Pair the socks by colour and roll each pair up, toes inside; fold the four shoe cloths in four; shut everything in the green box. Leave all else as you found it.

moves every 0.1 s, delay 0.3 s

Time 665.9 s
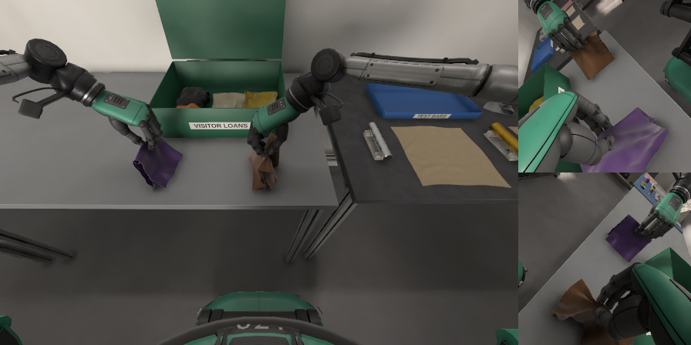C554 R509588332500600500400500494004t515541622i521560624m504560624r487557622l473559610e599526287 L431588338500600500400500500000t516459623i521443625m504444624r487448622l472446609e386523263 E500546

hold
hold
R500497500 L500497500
R500484500 L500484500
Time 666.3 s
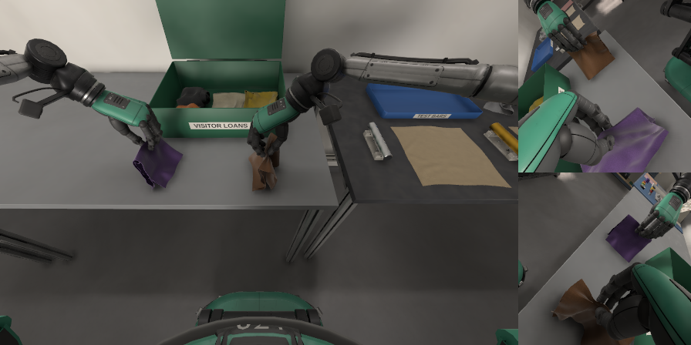C554 R509588332500600500400500494004t515541622i521560624m504560624r487557622l473559610e599526287 L431588338500600500400500500000t516459623i521443625m504444624r487448622l472446609e386523263 E500546

R500472500e502486498 L500471500500499500500
R500475499500503500500 L501473499500497500500
R500485499500507500500 L502483499500494500500
R500490500500509500500 L503487500500491500500
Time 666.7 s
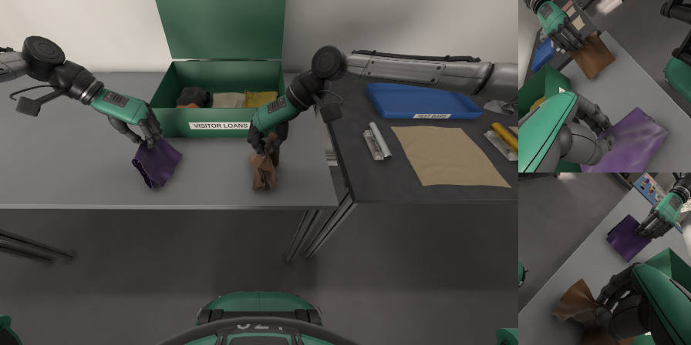C554 R509585332500600500400500494004t515541622i521560624m504560624r487557622l473559610e599525287 L431585338500600500400500500000t516459623i521443625m504444624r487448622l472446609e386522263 E500546

R501490501500510500500 L503487500500490500500
R502490500500511500500 L505485500500489499500
R503488500500512500500 L508485499500489499500
R503487499499512500500 L510484499500488500500
